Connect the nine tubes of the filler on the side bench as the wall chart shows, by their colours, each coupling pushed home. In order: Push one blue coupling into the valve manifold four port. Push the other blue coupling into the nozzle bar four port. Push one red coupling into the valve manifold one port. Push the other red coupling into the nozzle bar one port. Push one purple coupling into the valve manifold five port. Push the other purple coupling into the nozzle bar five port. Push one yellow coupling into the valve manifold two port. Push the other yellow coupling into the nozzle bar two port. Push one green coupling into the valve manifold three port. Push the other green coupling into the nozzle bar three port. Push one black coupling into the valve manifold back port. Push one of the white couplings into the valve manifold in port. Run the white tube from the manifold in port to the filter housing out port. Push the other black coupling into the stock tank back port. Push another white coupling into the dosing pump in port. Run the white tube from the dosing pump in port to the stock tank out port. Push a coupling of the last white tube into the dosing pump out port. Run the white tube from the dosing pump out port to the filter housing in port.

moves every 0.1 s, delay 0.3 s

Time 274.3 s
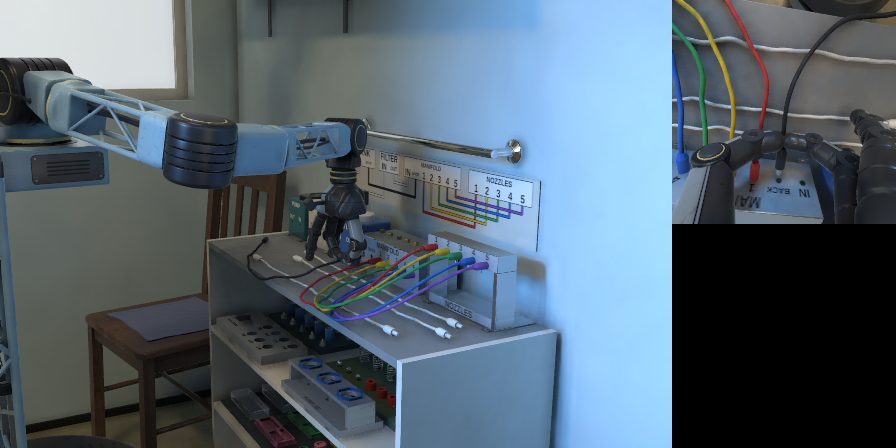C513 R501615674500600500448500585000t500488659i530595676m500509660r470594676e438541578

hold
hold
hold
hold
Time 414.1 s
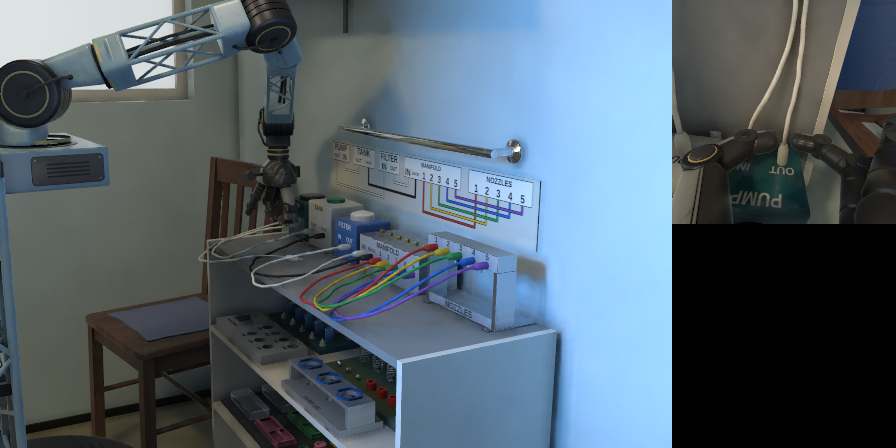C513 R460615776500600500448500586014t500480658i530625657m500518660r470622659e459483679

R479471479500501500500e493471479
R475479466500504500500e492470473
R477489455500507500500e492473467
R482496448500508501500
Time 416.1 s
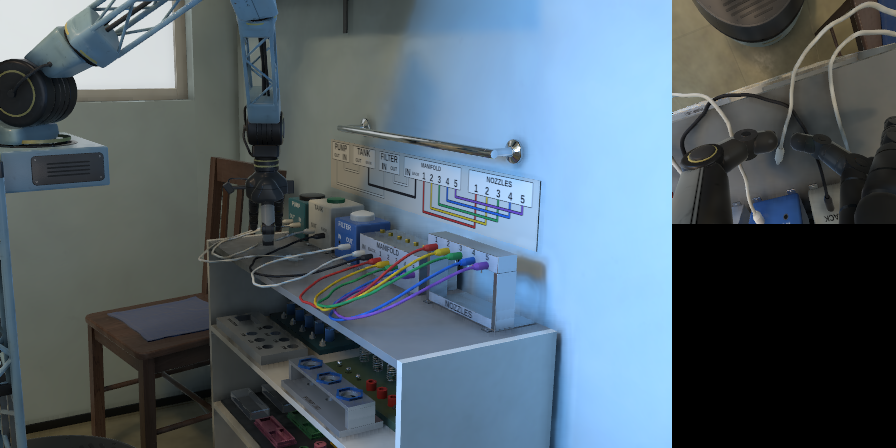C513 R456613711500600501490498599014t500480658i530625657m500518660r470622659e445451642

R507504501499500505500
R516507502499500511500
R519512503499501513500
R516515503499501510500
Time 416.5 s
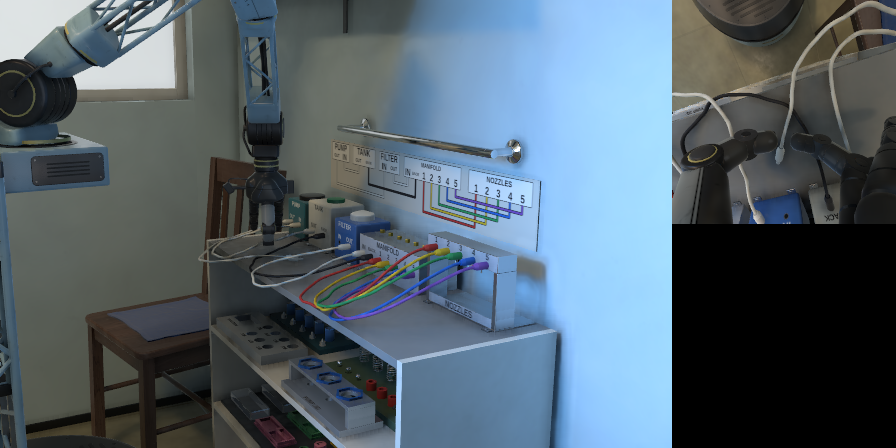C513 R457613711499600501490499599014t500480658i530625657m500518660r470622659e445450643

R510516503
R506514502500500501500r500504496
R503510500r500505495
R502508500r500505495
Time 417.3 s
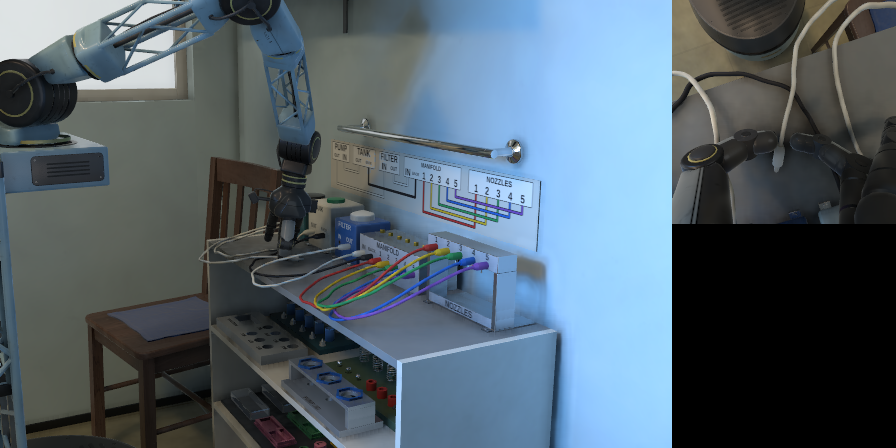C513 R465623712483599501490498600014t500480658i530625657m500518660r470625657e454470636

Rt500505500m500496500r500500499
Rm500495500
Rt500505500m500495500r500501500
Rt500504500m500495500
Rt500504500m500495500
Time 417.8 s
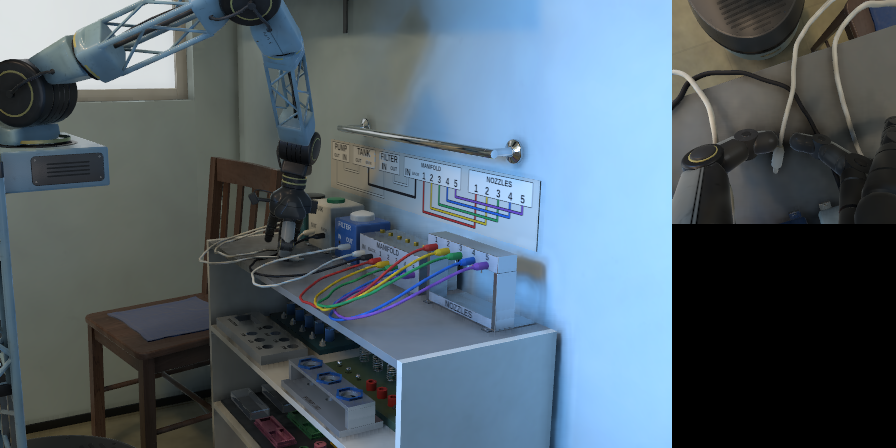C513 R465623712483599501490497599012t500481658i530625657m500516660r470624657e455470636

Rt500504500m500495500
Rt500504500m500495500
Rt500505499m500494499
Rt500503498m500495497
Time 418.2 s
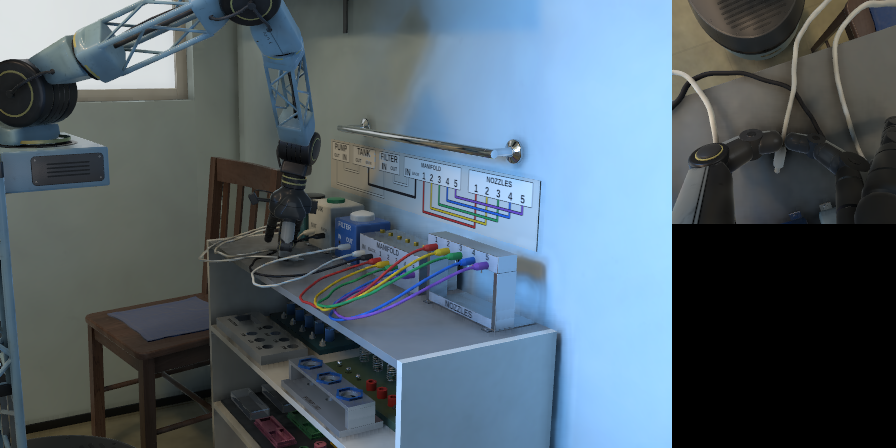C513 R465623712483599501490497599001t500487658i530625657m500510660r470626656e455470636

Rt500510493i500495504m500483489r500495505
Rt500517488i500493506m500473481r500493506
R500500500t500520485i500493506m500469476r500493506
R500491500i500492506r500493506
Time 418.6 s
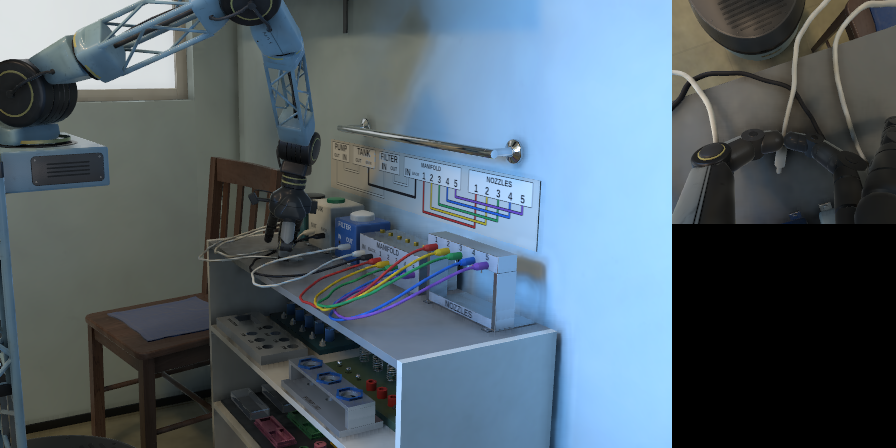C513 R465623712483599501490498599000t500488660i530625657m500510662r470626655e455470636

R499481500i500492506r500493506
R500483500i500492506r500492506
Ri500492505r500492506
Ri500492505r500492505
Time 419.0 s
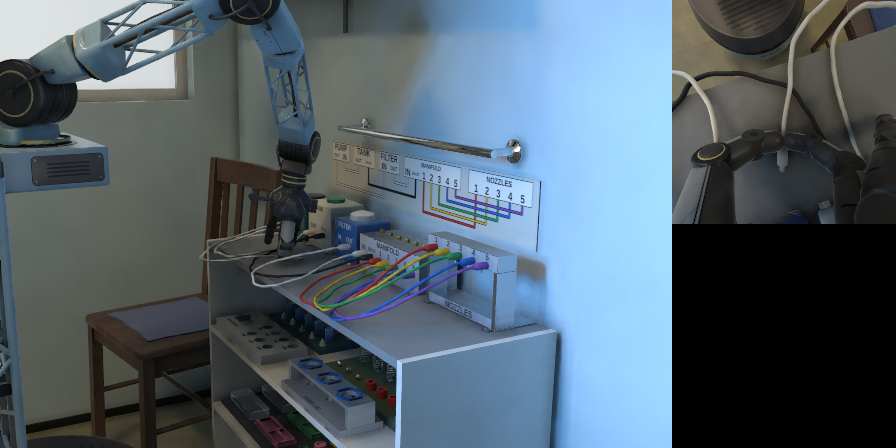C513 R465621712483599501490497600000t500488659i530617664m500508661r470622659e454469636

R500500500i500492505r500492505
Ri500492504r500492505
Rr500492505
Rr500492505
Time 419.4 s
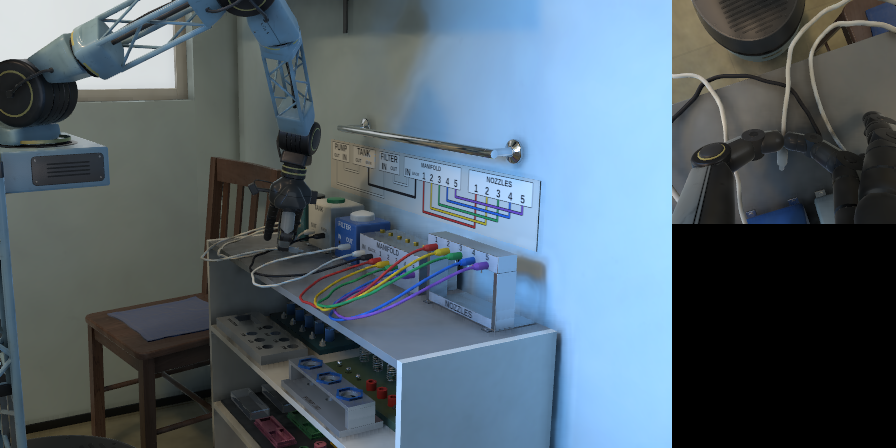C513 R465617712483599500490498600000t500488659i530606671m500508661r470613666e452466635

Ri500496502r500492505
Ri500496502r500492505
Rr500492505
Rr500493504
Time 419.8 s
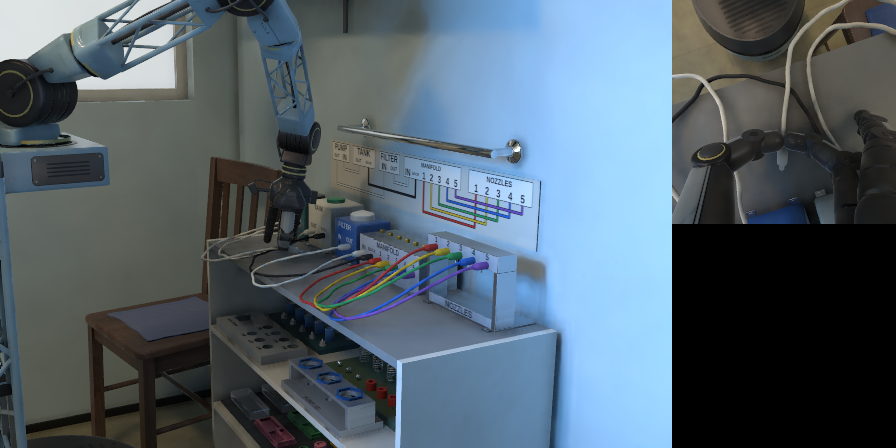C513 R465617712483599500491498600000t500488659i530598675m500508661r470608669e452466635

hold
R500493500500500498500r500496502
R501482500500499496500r500496502
R503468499500497493500r500496502e482468500
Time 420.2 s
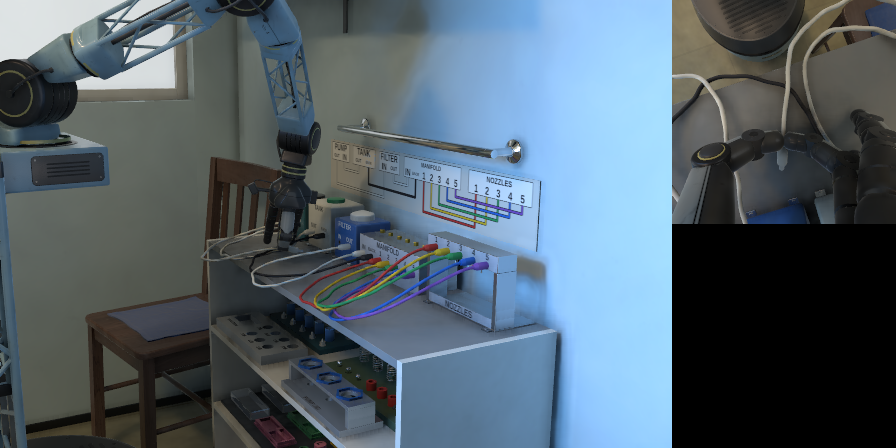C513 R465617712483599500491498600000t500488659i530595676m500508661r470603673e452466635

R505457499500495490500r500497501e474459499
R511461495500488490500r500497501
R517475491500481494500r500497501
R523494489500477498500
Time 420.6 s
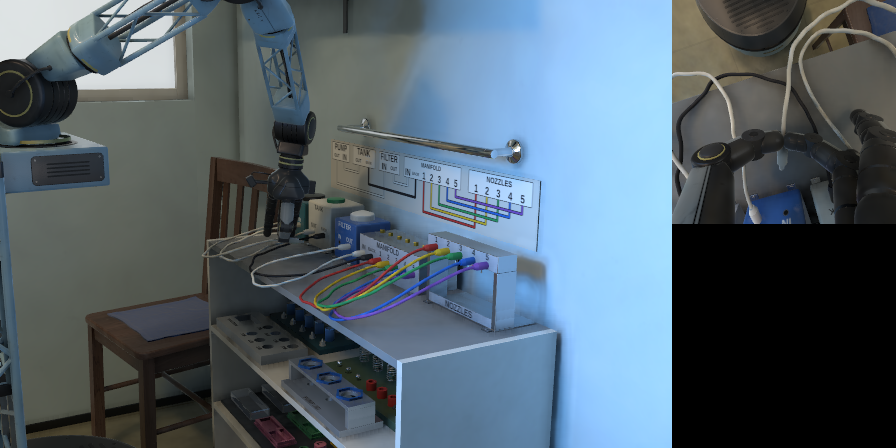C513 R466610712489599500488498599000t500488659i530595676m500508661r470599675e448458635

R525508490500477499500
R523523496500483500500
R521537502500491500500r500499500e523535502
R518537506e521533508
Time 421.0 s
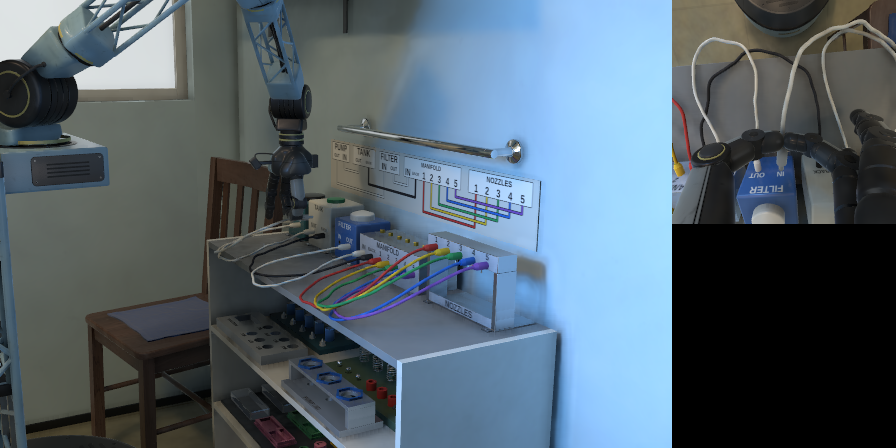C513 R473598708499600500463500593000t500488659i530595676m500508661r470596676e442450631

R515526507
R509513505500500499500
R504505502
hold
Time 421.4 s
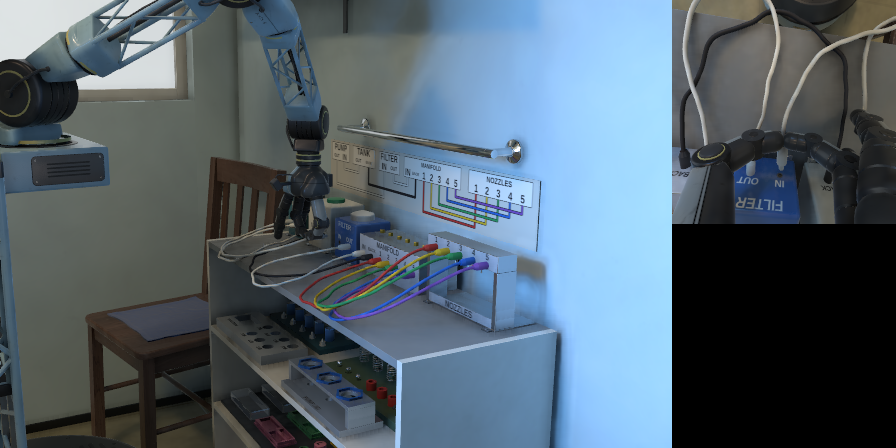C513 R482611708499600500448500585000t500488659i530595676m500508661r470594676e450463630

R501500501
hold
hold
hold
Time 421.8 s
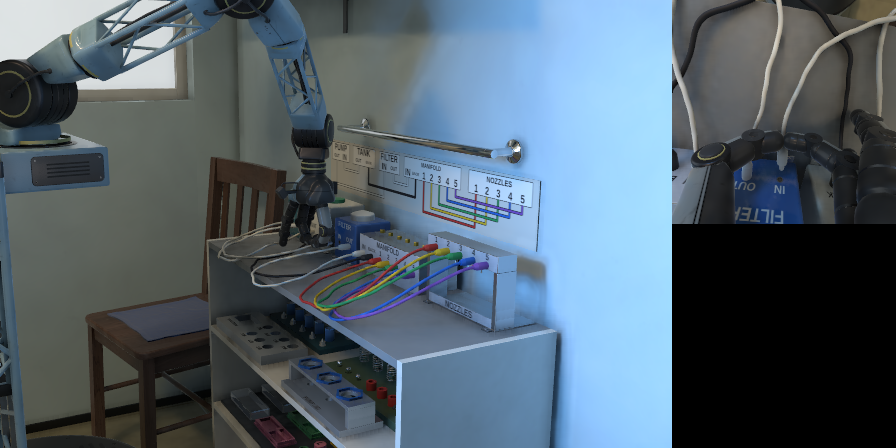C513 R484615709499600500447500585000t500488659i530595676m500508661r470596675e452467631

R502500501
R505500502
R506500503
R506500504
R507499504
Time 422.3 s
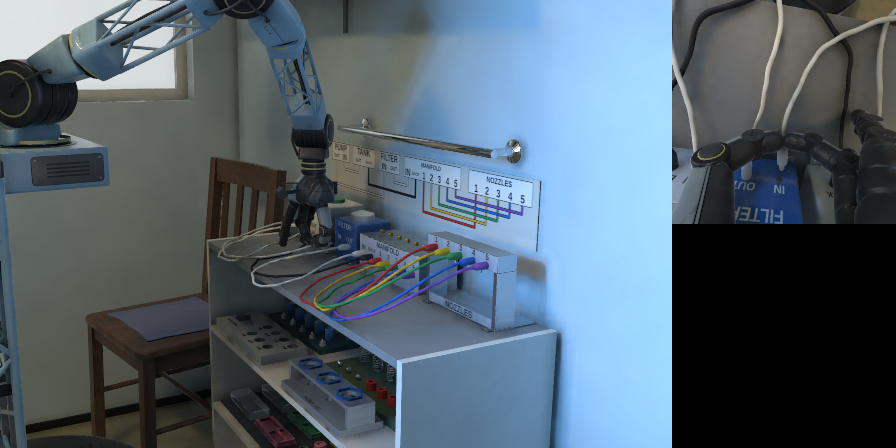C513 R484615709499600500447500585000t500488659i530595676m500508661r470596675e452467631

R507499503
R506500503
R506500503
R505501502
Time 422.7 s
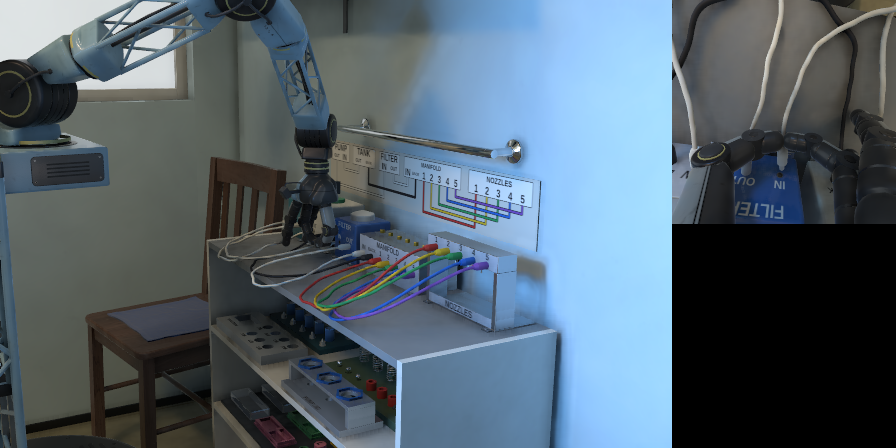C513 R487615710499600500447500585000t500488659i530595676m500508661r470598674e453468632

R504502501
R503502501
R503502501
R503502501
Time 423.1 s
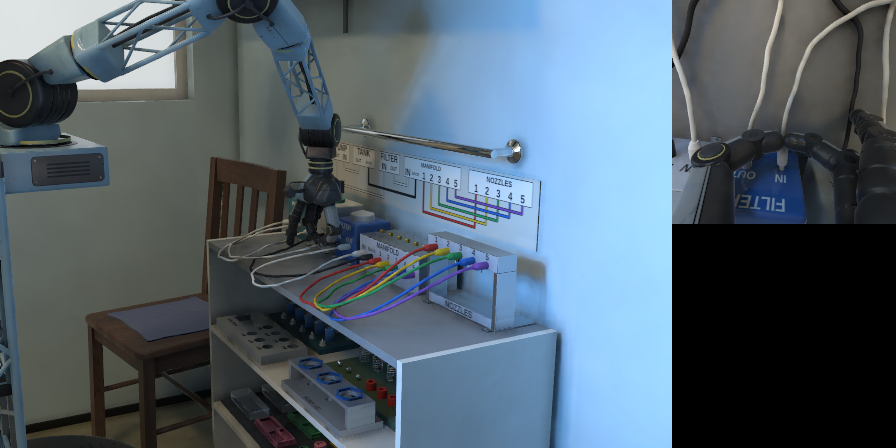C513 R489615712499600500447500585000t500488659i530595676m500508661r470599674e454469633

R503502500
R504503501
R504503501
R504501502r500495503
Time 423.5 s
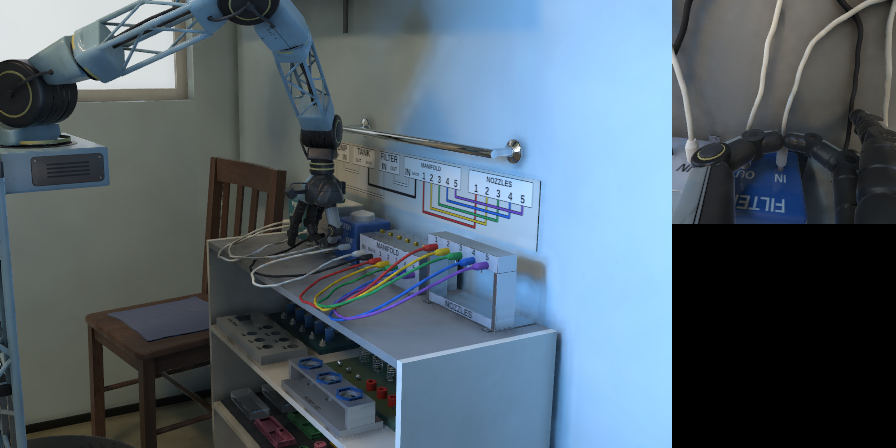C513 R489615712499600500447500585000t500488659i530595676m500508661r470600673e454470633

R504499502
R504499503
R505498503r500493503
R506498503
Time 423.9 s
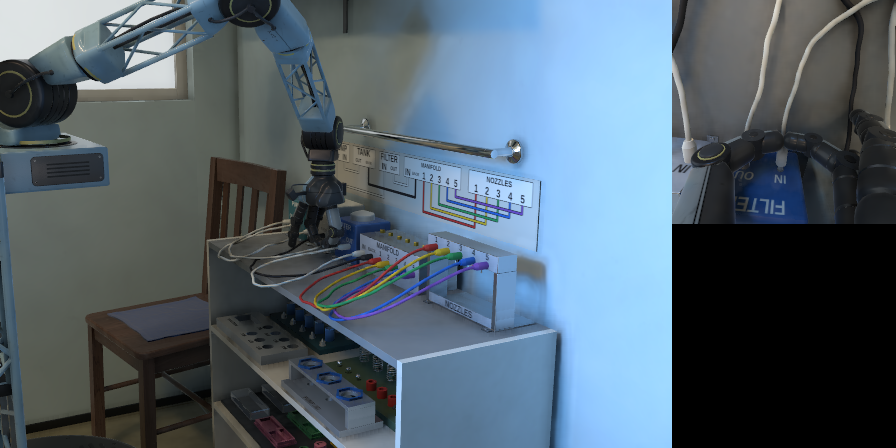C513 R490616713499600500447499585000t500488659i530595676m500508661r470601673e454471633

R508498503t500518487m500473480r500495503
R508498503t500517489i500502499m500475482r500497502
R509498504t500514490i500504498m500478485r500498501
R510498505t500512492i500506497m500481488r500499500
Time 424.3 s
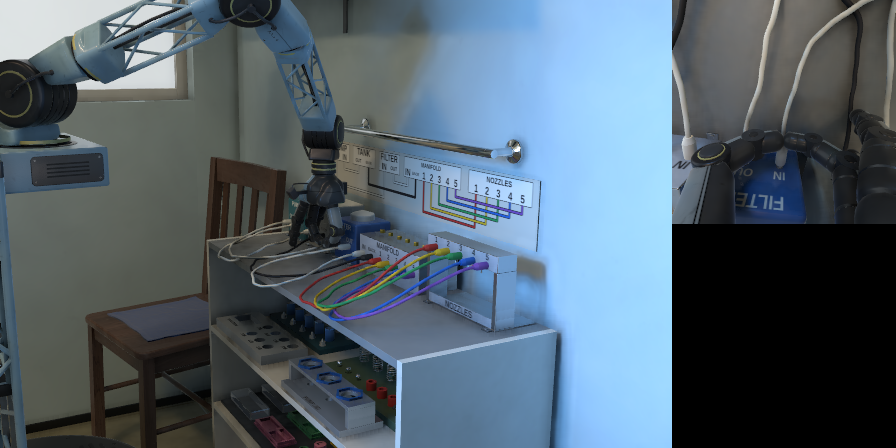C513 R490616713499600500447500585000t500488659i530595676m500508661r470600673e455471634

R511498505i500507496m500482488r500502499
R509499505t500511493i500507496m500483490r500504498
R511498505t500509494i500506496m500486491r500505498
R511498506i500505497m500485491r500505497
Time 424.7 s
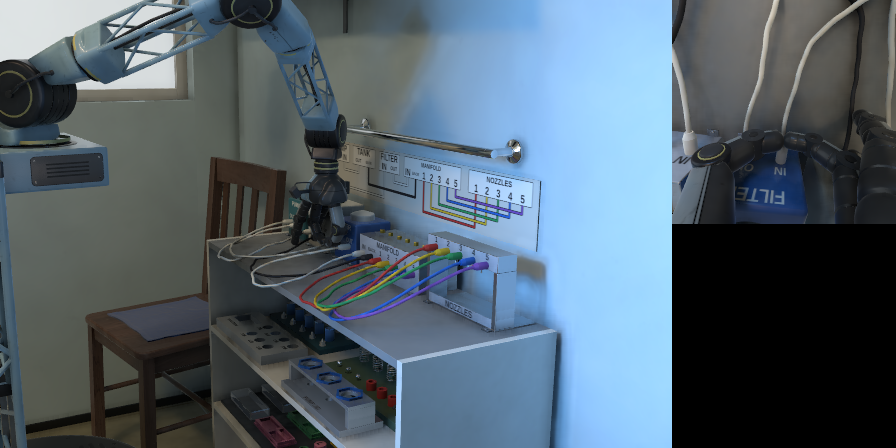C513 R492615714499600500447500585000t500488659i530598675m500509661r470601673e455471635

R501501501500500500500i500504498m500485491
Rt500507495i500504498m500488493r500503498
R502500501t500507496i500504498m500489494r500504498
Ri500503498r500504498
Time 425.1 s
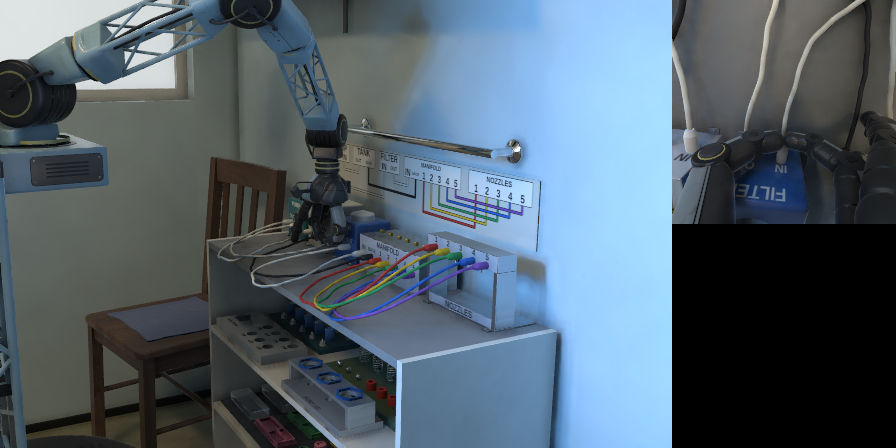C513 R492615714500600499447500585000t500488659i530606670m500509662r470607670e455471635

R503499502500501500500m500488493
Rt500506496i500502499m500489494r500501499
R503499501500501500500i500502499r500501499
R501499500t500507495m500488493
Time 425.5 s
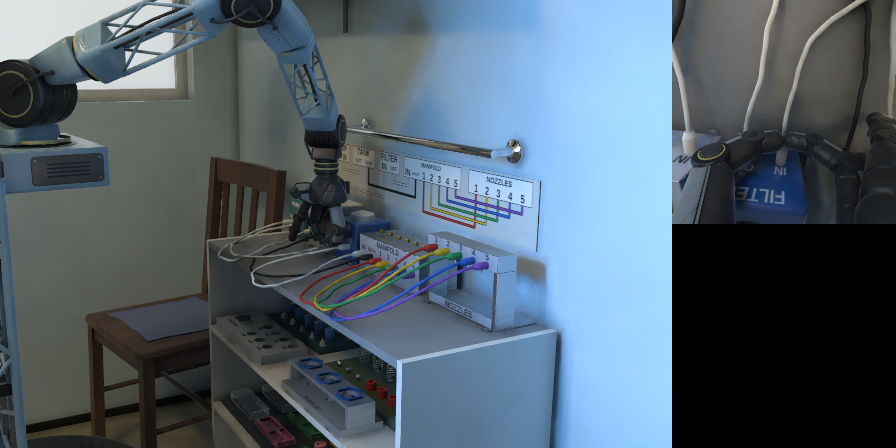C513 R492615714500600500447500585000t500488659i530611667m500510662r470612667e455471635

R500499500m500487492
R500499500t500508495
Ri500499500m500486492r500499501
Rt500509494m500485491
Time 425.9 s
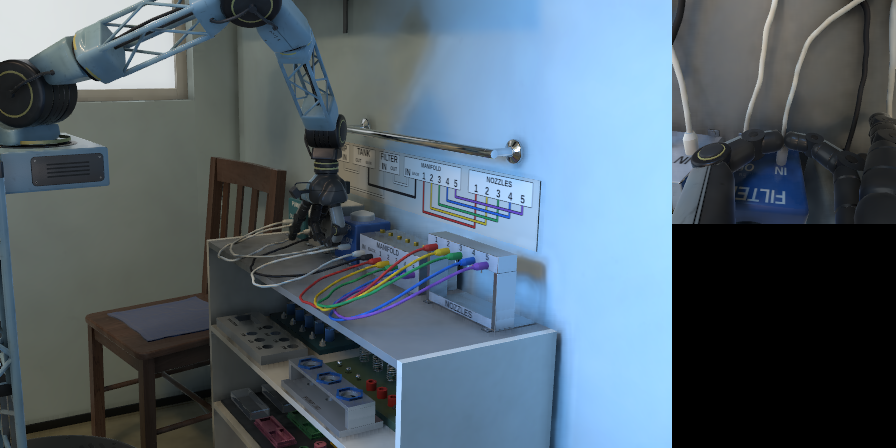C513 R492615714500600500448500585000t500488659i530613666m500510662r470613666e455471635

Ri500498501m500484490r500498501
Rt500510494
R499500500t500510493i500498502m500483489r500498501
R498500499t500511493m500482489r500498501
Ri500498502
Ri500497502m500481488r500497502
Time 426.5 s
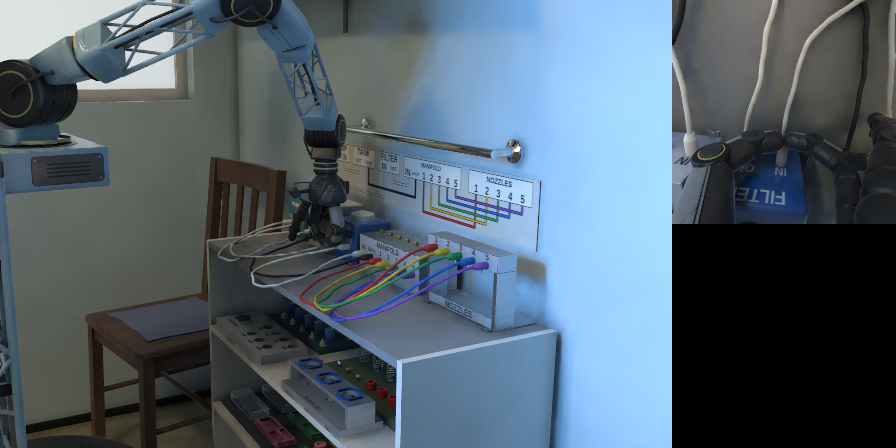C513 R492615714500600499448500585000t500488659i530611667m500510662r470611667e455470635

Rt500512492i500497502m500480487r500494504
Ri500497502r500493504
hold
Rt500506494i500503498m500488491r500503498
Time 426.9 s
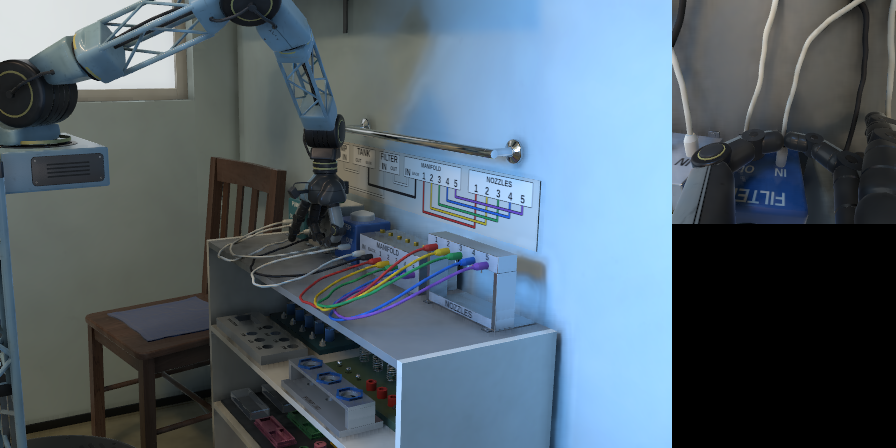C513 R491615714500600500448500585000t500488659i530609669m500509662r470609669e454470635

Rt500494498i500511492m500504496r500513492
Rt500485499i500516487m500515498r500516489
Rt500484500i500512490m500517500r500515489
Rt500488501i500508493r500511491
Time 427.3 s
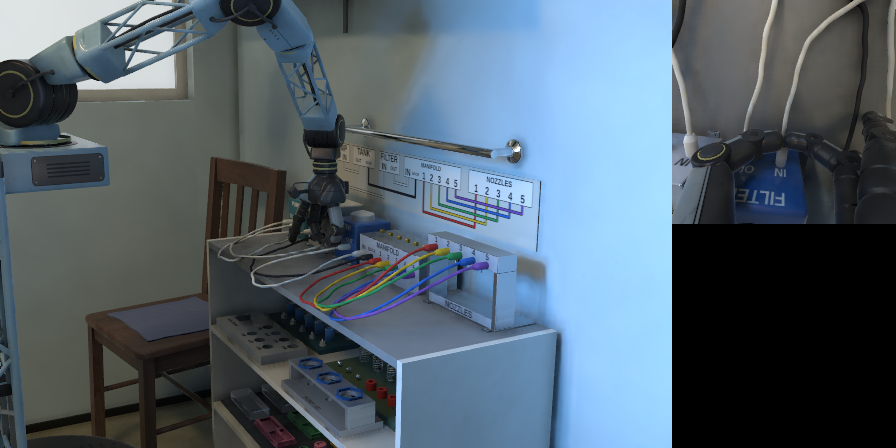C513 R491615714500600500448500585000t500488659i530607670m500509662r470604672e455470635

Rm500505501r500506495
Rt500498500
Rt500499501
Rt500500501
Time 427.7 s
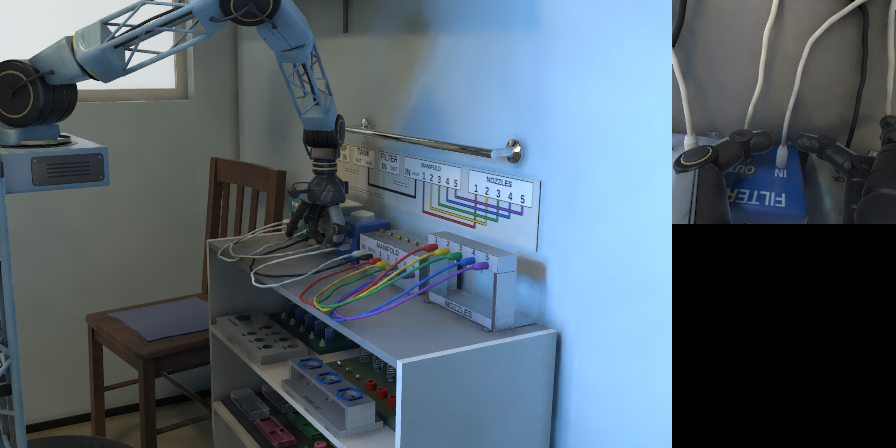C513 R491615713500600499448500585027t500474658i530622659m500525660r470622659e454470635

R499498500
R498488499
R496476498t500500499
R488466494
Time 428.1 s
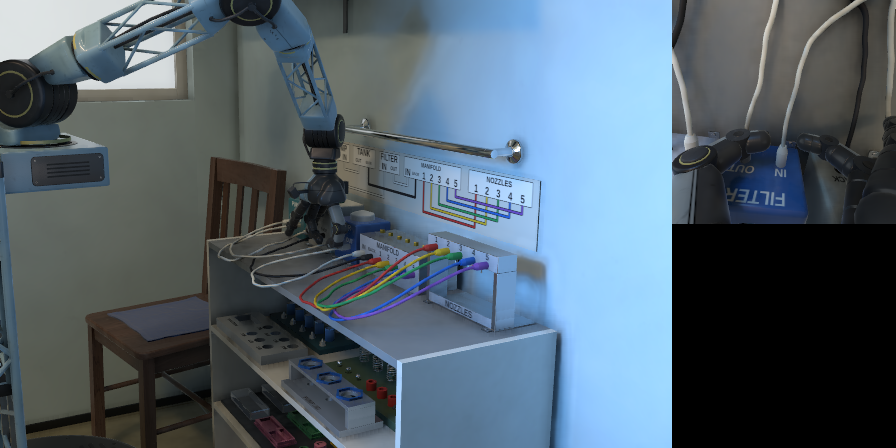C513 R491615713500600499448500585031t500472658i530624657m500526660r470624657e454470635

R481460489500500500500
R474460486e475465480
R470463484
R467467482500500501500
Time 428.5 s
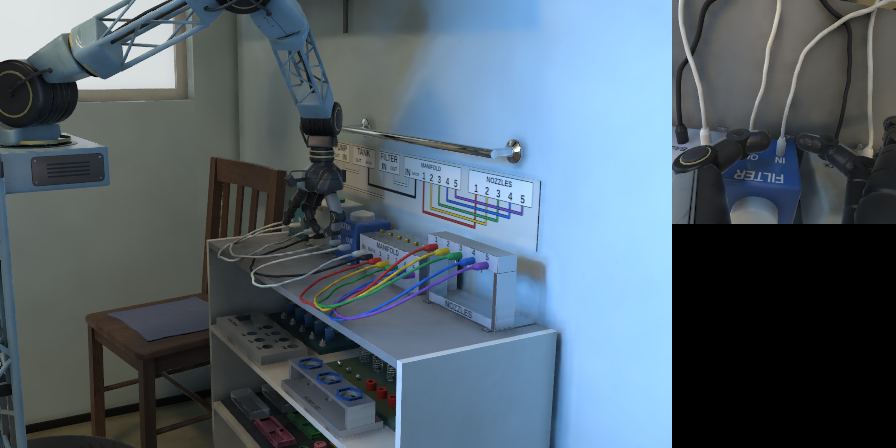C513 R489606712500600500448500585030t500472658i530624657m500526660r470624657e450463633

R464470481
R461475479e468470482
R459479478e468472482
R458483477e467474484
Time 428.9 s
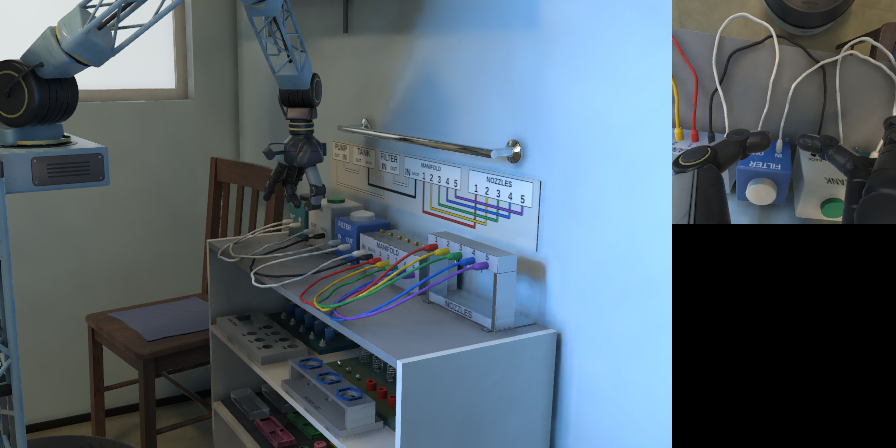C513 R476590706501600500448500585030t500472658i530624657m500526660r470624657e438447625

R458487478e468476487
R466493482e475482490
R477496487e484489493
R488499494
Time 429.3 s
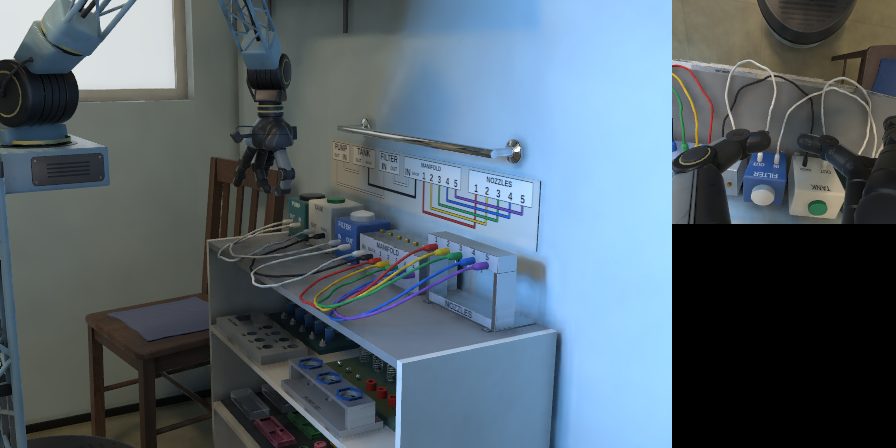C513 R458580697501600500448500585030t500472658i530624657m500526660r470624657e423433619

hold
hold
hold
hold
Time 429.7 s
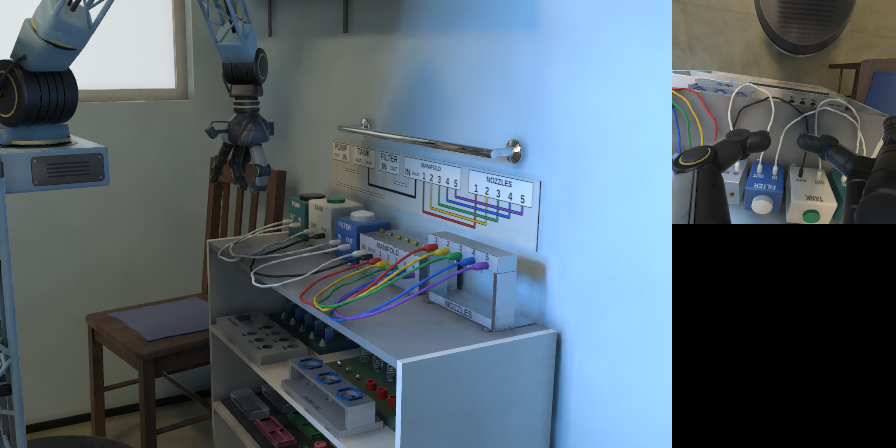C513 R447578692501600500448500585030t500472658i530624657m500526660r470624657e415427616

hold
hold
hold
hold
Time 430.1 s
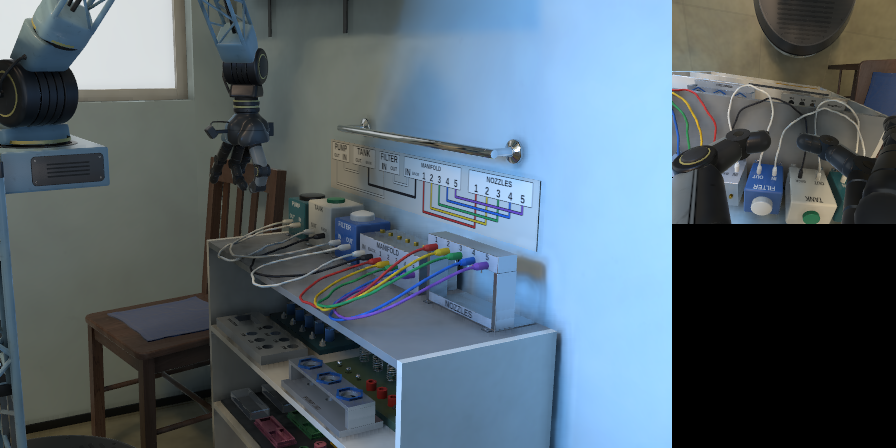C513 R447578692500600500448500585030t500472658i530624657m500526660r470624657e415427616

hold
hold
hold
hold
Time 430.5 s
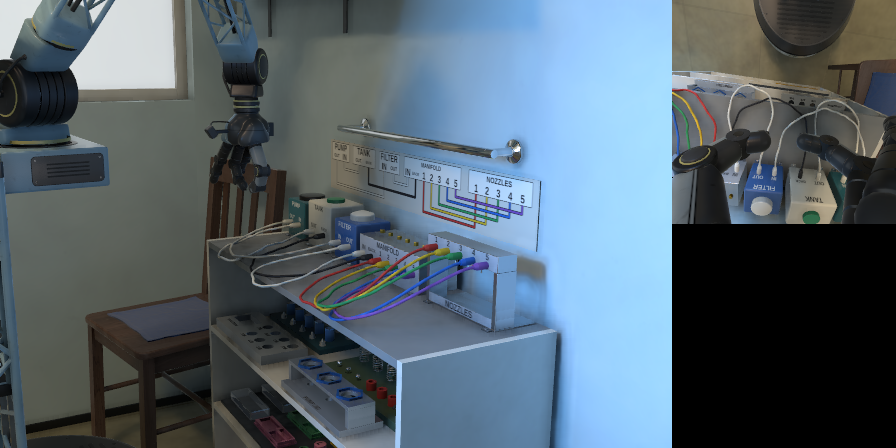C513 R447578692500600500448500585030t500472658i530624657m500526660r470624657e415427616

hold
hold
hold
hold
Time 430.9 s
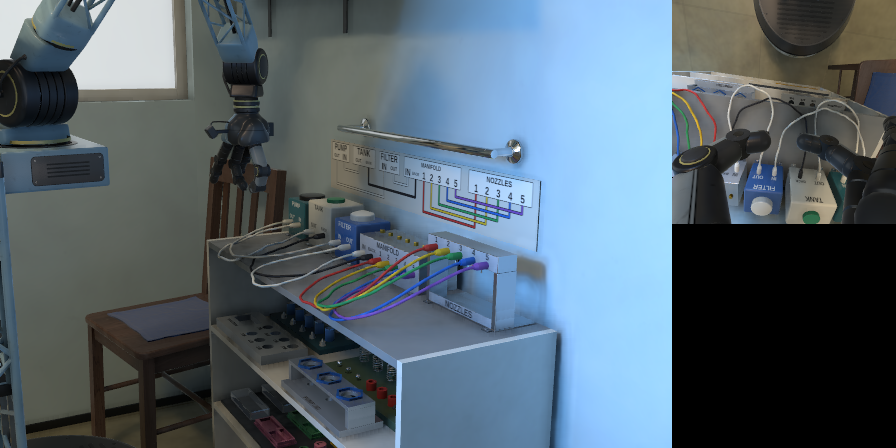C513 R447578692500600500448500585030t500472658i530624657m500526660r470624657e415427616

done
